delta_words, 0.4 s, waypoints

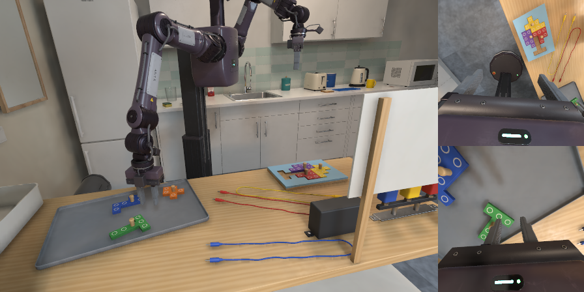R -258 445 705, 0 100 0, 99 0 -16, 36. L 353 60 1171, 0 100 0, -31 0 -95, 110. Base. Camera 538, -2 35 94, 100 5 0

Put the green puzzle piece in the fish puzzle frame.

R left 56 down 10 near 28 tipnear 1 ccw 1 L right 0 tipaway 0 B500500500
